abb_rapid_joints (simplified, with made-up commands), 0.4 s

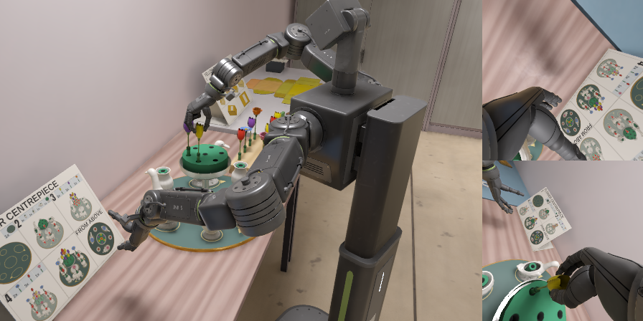R joints 115 5 -104 97 87 -48 46, 450 156 302, 0 -2 -100, 61 80 -1, 20, tips 12 21 104, 20 54 105, 5 54 105, -9 36 49, -18 34 45. L joints 83 119 -109 122 60 -29 -152, 359 543 166, 96 17 -22, 21 3 98, 81, tips 13 12 103, 17 -91 104, 4 -92 105, -11 -92 102, -23 -90 84. Torso joints 755. Base. Camera -456 1015 864, 57 -67 -48, -75 -66 3
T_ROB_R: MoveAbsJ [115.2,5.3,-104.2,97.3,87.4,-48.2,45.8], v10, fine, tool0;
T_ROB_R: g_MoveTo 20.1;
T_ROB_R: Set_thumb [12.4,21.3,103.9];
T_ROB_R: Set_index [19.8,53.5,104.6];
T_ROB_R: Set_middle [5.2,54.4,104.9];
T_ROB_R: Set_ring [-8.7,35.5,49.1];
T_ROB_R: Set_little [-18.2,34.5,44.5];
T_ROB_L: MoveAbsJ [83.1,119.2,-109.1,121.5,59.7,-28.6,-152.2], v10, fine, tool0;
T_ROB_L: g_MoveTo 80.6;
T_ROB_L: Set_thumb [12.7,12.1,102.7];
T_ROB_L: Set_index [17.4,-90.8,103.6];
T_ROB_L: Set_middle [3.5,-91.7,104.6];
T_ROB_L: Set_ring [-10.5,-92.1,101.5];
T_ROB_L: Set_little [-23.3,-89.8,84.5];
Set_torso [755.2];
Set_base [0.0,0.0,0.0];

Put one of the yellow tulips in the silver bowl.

T_ROB_R: MoveAbsJ [116.1,5.9,-102.8,97.0,89.4,-49.6,44.3], v20, fine, tool0;
T_ROB_R: g_MoveTo 27.2;
T_ROB_R: Set_thumb [11.8,17.4,104.1];
T_ROB_R: Set_index [19.8,56.5,105.1];
T_ROB_R: Set_middle [5.3,58.4,104.9];
T_ROB_R: Set_ring [-9.0,34.9,48.7];
T_ROB_R: Set_little [-17.9,34.5,44.6];
T_ROB_L: MoveAbsJ [83.1,119.3,-109.0,121.6,59.7,-28.7,-152.3], v10, fine, tool0;
T_ROB_L: Set_thumb [12.8,12.2,102.8];
T_ROB_L: Set_index [17.4,-90.8,103.7];
T_ROB_L: Set_middle [3.6,-91.0,104.5];
T_ROB_L: Set_ring [-10.5,-92.2,101.5];
T_ROB_L: Set_little [-23.4,-89.7,84.6];
Set_base [0.1,0.0,0.0];
